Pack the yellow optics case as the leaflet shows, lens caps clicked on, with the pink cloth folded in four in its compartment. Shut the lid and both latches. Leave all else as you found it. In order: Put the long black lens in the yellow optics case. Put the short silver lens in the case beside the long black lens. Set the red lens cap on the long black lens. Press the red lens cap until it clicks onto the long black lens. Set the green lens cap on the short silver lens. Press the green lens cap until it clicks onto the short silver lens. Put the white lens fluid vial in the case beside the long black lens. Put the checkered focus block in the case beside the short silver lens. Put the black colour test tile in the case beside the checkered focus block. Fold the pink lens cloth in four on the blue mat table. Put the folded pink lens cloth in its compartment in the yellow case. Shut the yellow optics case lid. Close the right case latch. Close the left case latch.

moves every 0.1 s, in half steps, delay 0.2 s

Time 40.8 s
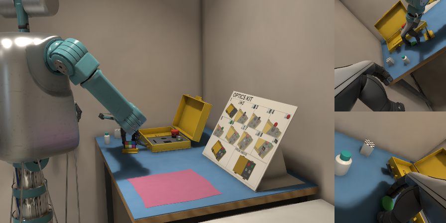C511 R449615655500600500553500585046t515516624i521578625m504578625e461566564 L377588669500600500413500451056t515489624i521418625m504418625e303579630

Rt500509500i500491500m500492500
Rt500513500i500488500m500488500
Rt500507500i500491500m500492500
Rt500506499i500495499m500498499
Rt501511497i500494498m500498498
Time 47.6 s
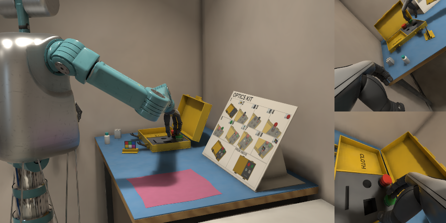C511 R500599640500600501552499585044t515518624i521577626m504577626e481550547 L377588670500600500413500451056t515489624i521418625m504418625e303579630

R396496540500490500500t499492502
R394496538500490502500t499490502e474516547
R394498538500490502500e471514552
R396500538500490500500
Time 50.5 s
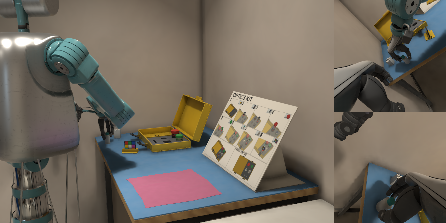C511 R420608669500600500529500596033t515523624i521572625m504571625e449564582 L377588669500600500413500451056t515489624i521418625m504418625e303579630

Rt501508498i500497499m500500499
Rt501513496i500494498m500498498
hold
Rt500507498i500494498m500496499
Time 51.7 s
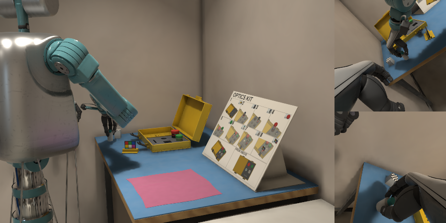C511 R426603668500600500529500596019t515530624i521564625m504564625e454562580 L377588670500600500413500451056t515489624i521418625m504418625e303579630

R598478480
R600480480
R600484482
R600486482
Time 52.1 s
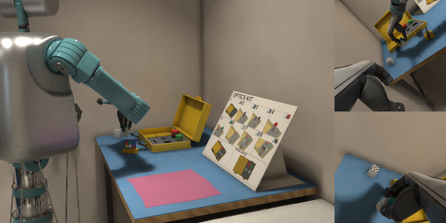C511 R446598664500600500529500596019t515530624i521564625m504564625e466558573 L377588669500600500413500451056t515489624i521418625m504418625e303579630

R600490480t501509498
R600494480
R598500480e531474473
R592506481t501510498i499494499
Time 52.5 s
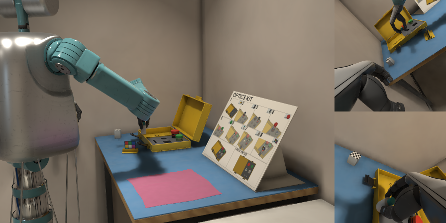C511 R468595660500600500529500596019t515530624i521564625m504564625e475553565 L377588669500600500413500451056t515489624i521418625m504418625e303579630

R571514486t501509498i499495499
R543518492t501510498i499494499
R518512496t501511497i500493498m500496499
Rt500507498i500495499m500497499
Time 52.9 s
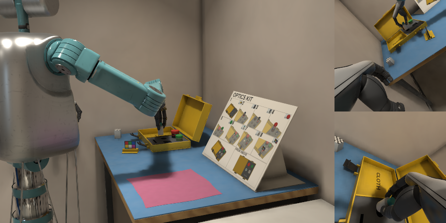C511 R487596656499600500529500596019t515531624i521564625m504565625e480548560 L377588669500600500413500451056t515489624i521418625m504418625e303579630

R500502500
hold
hold
R498504500
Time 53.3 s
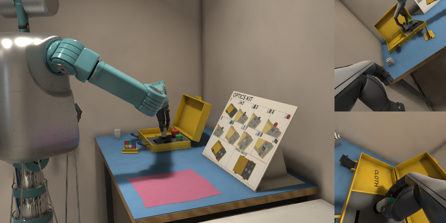C511 R489597656500600500529500596019t515530624i521565625m504565625e480549560 L377588669500600500413500451056t515489624i521418625m504418625e303579630

R500510500
R500512500
R500512500
R500512498
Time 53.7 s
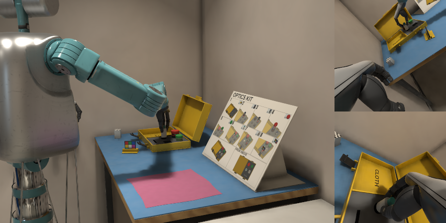C511 R489598656500600500529500596019t515530624i521564625m504565625e479549560 L377588669500600500413500451056t515489624i521418625m504418625e303579630

R500510500
R500510500
R498510500
R500510500
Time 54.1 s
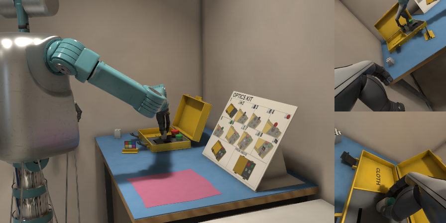C511 R489601655500600500529500596019t515530624i521564625m504565625e479550560 L377588669500600500413500451056t515489624i521418625m504418625e303579630

R500510500
R500512500
R500512500
R500510500
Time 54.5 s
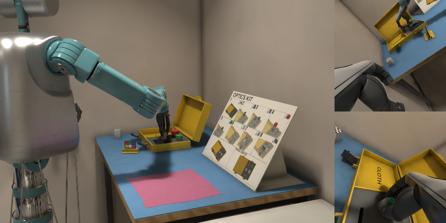C511 R489603655500600500529500596019t515530624i521564625m504565625e478551560 L377588669500600500413500451056t515489624i521418625m504418625e303579630

hold
R500502500
hold
hold
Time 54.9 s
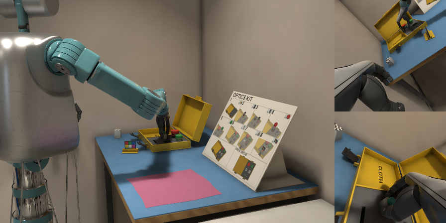C511 R489605656500600500529500596019t515530624i521564625m504565625e478551560 L377588669500600500413500451056t515489624i521418625m504418625e303579630

Rt500504499i500497499m500498499
Rt500501500i500501500m500500501
Rt500499500m500501500
Rt500498500i500502500m500502500
Rt500498500i500502500m500503500
Rt500497500i500503500m500503500
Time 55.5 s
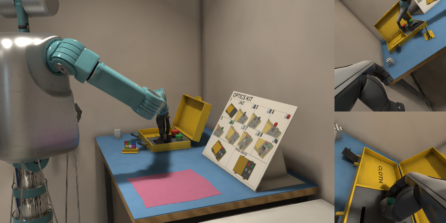C511 R489605656500600500529500596022t515529624i521566625m504565626e478551560 L377588669500600500413500451056t515489624i521418625m504418625e303579630

Rt500495500i500505500m500505500
Rt500495500
hold
hold
R495494503
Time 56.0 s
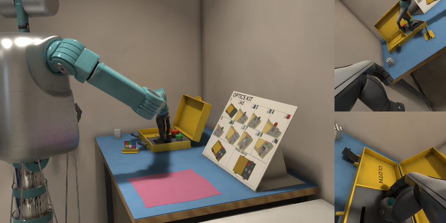C511 R489605655500600500529500596031t515524624i521570625m504571625e478551560 L377588669500600500413500451056t515489624i521418625m504418625e303579630

R486484509
R466476524500496500500t500495500i500505500m500505500
R441476540500492500500t500494500
R424480552500490500500
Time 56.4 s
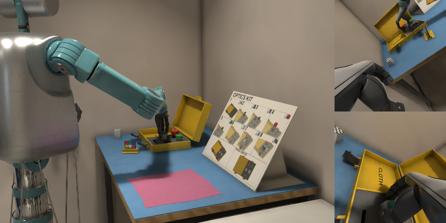C511 R487603657500600500529500596034t515522624i521571625m504572625e478551561 L377588669500600500413500451056t515489624i521418625m504418625e303579630

R418486555500488500500i500502500
R416492556500488500500
R417494558500488500500e466496559
R417494558500488500500e462492560
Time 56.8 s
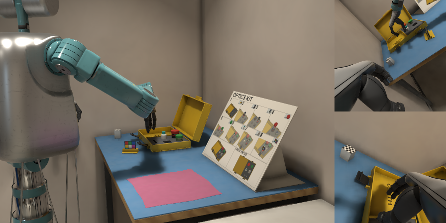C511 R471599668500600500521500598044t515517624i521576625m504576625e473552570 L377588669500600500413500451056t515489624i521418625m504418625e303579630

R416496556500488500500e456494559
R416500556500488500500e452494558
R416502556502488500500
R416502556502488500500
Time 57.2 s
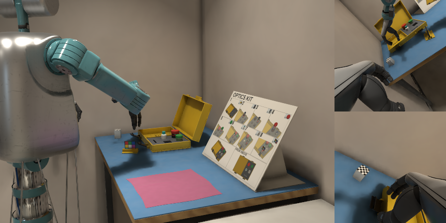C511 R452598680500600499513501599045t515517624i521577625m504576625e464551583 L377588669500600500413500451056t515489624i521418625m504418625e303579630

R418504555500490500500
R430506546500490500500e450472550
R450508534e469470536
R474504520502496500500e482480520
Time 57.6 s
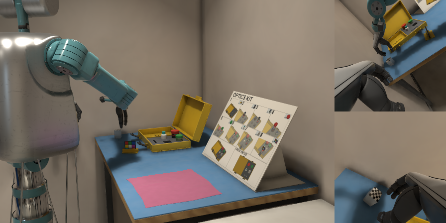C511 R434599692500600499504501600045t515517624i521577625m504576625e452548596 L377588669500600500413500451056t515489624i521418625m504418625e303579630

Re494492508
hold
hold
hold
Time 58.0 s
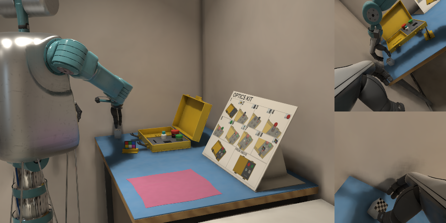C511 R429600695500600500501500600045t515517624i521577625m504576625e447544601 L377588669500600500413500451056t515489624i521418625m504418625e303579630

R500516500
R498530500e495498505
R498536500e495492507
R500532500e493494506
R500520500e495498503
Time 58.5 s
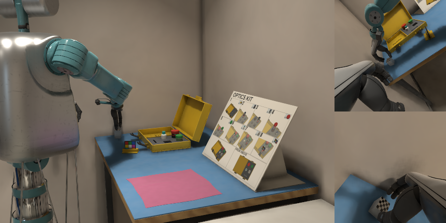C511 R429603695500600500501500600045t515517624i521577625m504576625e446544601 L377588669500600500413500451056t515489624i521418625m504418625e303579630

hold
R500500500
Rt501504500i500497500m500497500
Rt501509500i500491500m500491500
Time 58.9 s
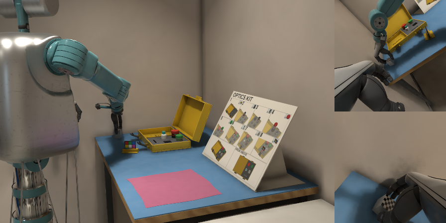C511 R429608696500600500501500600045t515517624i521577625m504576625e445543602 L377588669500600500413500451056t515489624i521418625m504418625e303579630

Rt500513500i500488500m500488500
Rt500503500i500498500m500499500
Rt500507498i500497499m501499499
Rt501514496i500493497m501498498
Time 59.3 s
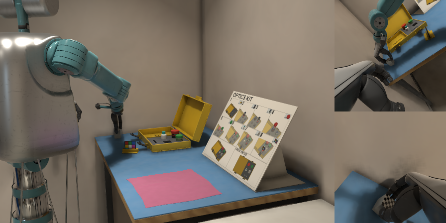C511 R429608695500600500501500600029t515524625i521568626m504568626e445543602 L377588669500600500413500451056t515489624i521418625m504418625e303579630

Rt502518495i499489497m500494498
Ri499489497
Rt502517496i499488497m500493498
hold
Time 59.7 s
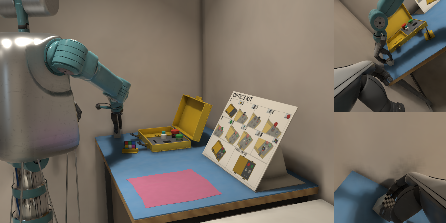C511 R429608695500600500501500600027t515527624i521569625m504569625e445543602 L377588669500600500413500451056t515489624i521418625m504418625e303579630

hold
R502484491t501517495i500488497
R507466478e547490481
R522456454500496500500e578488462
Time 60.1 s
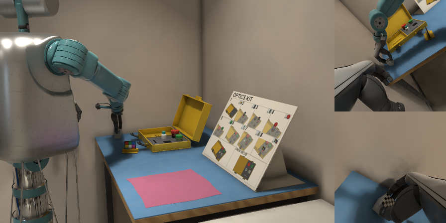C511 R429608695500600500501500600027t516527624i521568625m504569625e445543602 L377588670500600500413500451056t515489624i521418625m504418625e303579630

R538454430500492500500
R551462417498490500500
R561470415498490502500
R569478417498488502500
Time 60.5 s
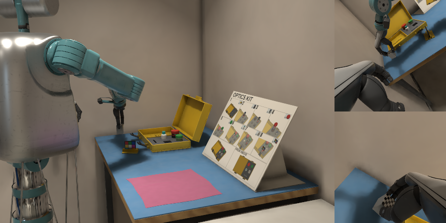C511 R435598684501600501498499600027t516527624i521568625m504569625e460542594 L377588669500600500413500451056t515489624i521418625m504418625e303579630

R577484421498488500500
R582488426498488500500e560476421
R585492430500488500500e552474423
R588494435500488500500
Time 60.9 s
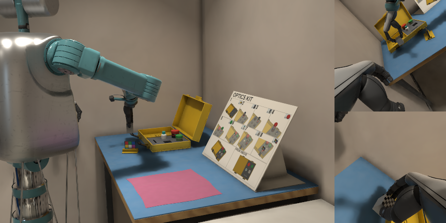C511 R450594667500600500489500599027t516527624i521568625m504569625e477540577 L377588669500600500413500451056t515489624i521418625m504418625e303579630

R591496439498488500500
R592500442498490500500
R594504446500490500500
R596508452500488500500
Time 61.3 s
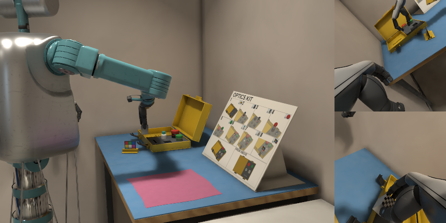C511 R470593653500600500481500598027t516527624i521568625m504569625e486535561 L377588669500600500413500451056t515489624i521418625m504418625e303579630

R591512457498490500500
R571518468498492500500
R545520480
R521514493
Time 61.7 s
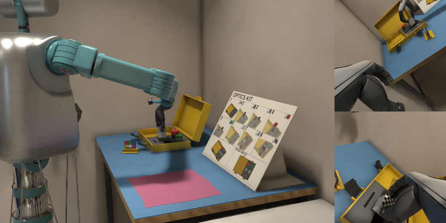C511 R489595643500600500474500596027t516527624i521568625m504569625e489533551 L377588669500600500413500451056t515489624i521418625m504418625e303579630

R506506499
hold
hold
R500502498502498500500
R502506498502498498500
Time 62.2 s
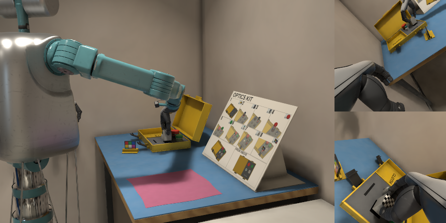C511 R493597641500600500472500596027t516527624i521568625m504569625e489534551 L377588669500600500413500451056t515489624i521418625m504418625e303579630

R502510498502498498500
R500512498
R500512500
R500510500
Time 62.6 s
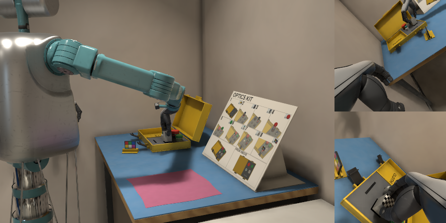C511 R494599641501600501471500596027t516527624i521568625m504569625e489535550 L377588669500600500413500451056t515489624i521418625m504418625e303579630

R500510500
R500512500
R500512500
R498510500
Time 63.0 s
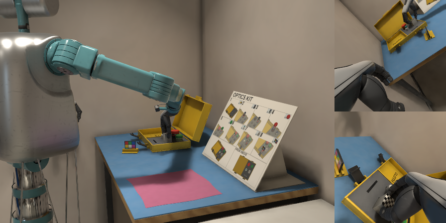C511 R494601641501600501471500596027t516527624i521568625m504569625e488536550 L377588669500600500413500451056t515489624i521418625m504418625e303579630

R498510500
R500510500
R500510500
R500508500e500496502
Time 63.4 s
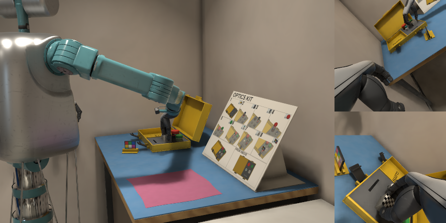C511 R493604641501600501471500596027t516527624i521568625m504569625e488537551 L377588669500600500413500451056t515489624i521418625m504418625e303579630

hold
hold
Ri500489497
Rt500508498i500495499m500497499
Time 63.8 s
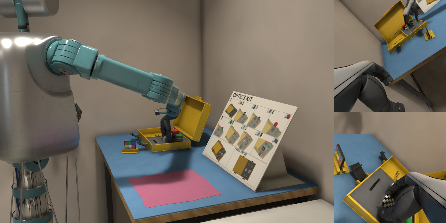C511 R493605641501600501471500596027t516527624i521568625m504569625e488537551 L377588669500600500413500451056t515489624i521418625m504418625e303579630

Rt500499500i499500500m500501500
Ri500501500
Rt500499500i500502500m500502500
Rt500499500i500502500m500502500
Rt500497500i500503500m500503500
Rm500502500
Rt500497500i500501500
hold
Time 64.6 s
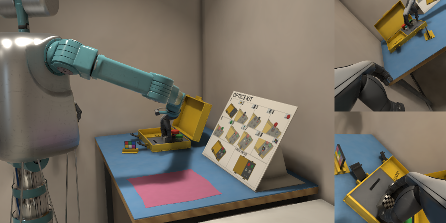C511 R493605641501600501471500596034t515523624i521572625m504572625e488537551 L377588669500600500413500451056t515489624i521418625m504418625e303579630

hold
R494492499i500501500
R481478496500502500500t500501500i500501500
R455470490502510500500t500505500i500495500m500495500
R425470484504518501500i500490500
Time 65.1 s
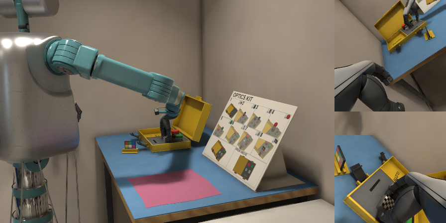C511 R492604641501600501471500596037t515521624i521573625m504573625e488537551 L377588670500600500413500451056t515489624i521418625m504418625e303579630

R401476479504524501500t500504500i500494500
R392484477505528503500t500504500i500495500m500495500
R391492479505528503500m500495500
R395496481505528503500t500503500
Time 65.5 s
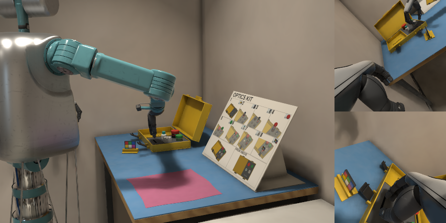C511 R475598637502600503485497599026t515526624i521565625m504568625e490534543 L377588669500600500413500451056t515489624i521418625m504418625e303579630

R411500485507524503500i500499500m500499500
R438504489504518501500t500508498i500494498m500498499
R464506494502510502500t500501500i500499500m500499500
Rt500507498i500495499m500497499
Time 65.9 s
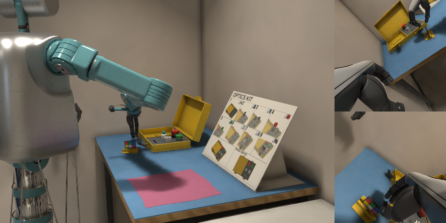C511 R455598633501600507503493600020t515529624i521563625m504564625e487541540 L377588669500600500413500451056t515489624i521418625m504418625e303579630

R498502498t500498501i500503501m500501501
hold
hold
R500510502
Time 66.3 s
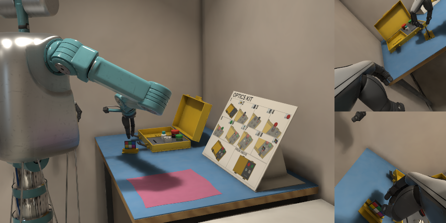C511 R452598632500600508507492599012t516534623i521560624m504562625e485544540 L377588669500600500413500451056t515489624i521418625m504418625e303579630

R500526502
R498536502500498500500
R498538500
R500528500
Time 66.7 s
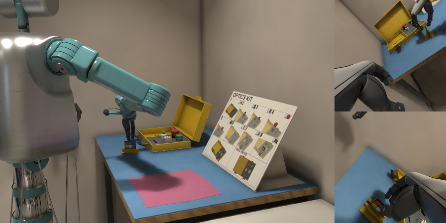C511 R452602633500600508506492600017t515531624i521563625m504564626e485545540 L377588669500600500413500451056t515489624i521418625m504418625e303579630

hold
hold
R500500500m500499500
Rt500505500i500496500m500495500
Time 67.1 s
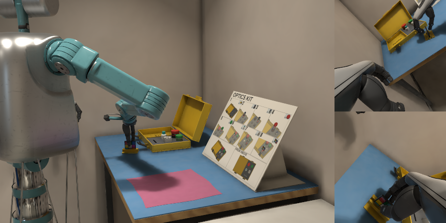C511 R452606633500600508506492600017t515531624i521563625m504564626e483548540 L377588669500600500413500451056t515489624i521418625m504418625e303579630

hold
Ri500495500m500494500
Rt500504500i500495500m500494500
Rt500504500i500495500m500494500
Rt500504500i500495500m500494500
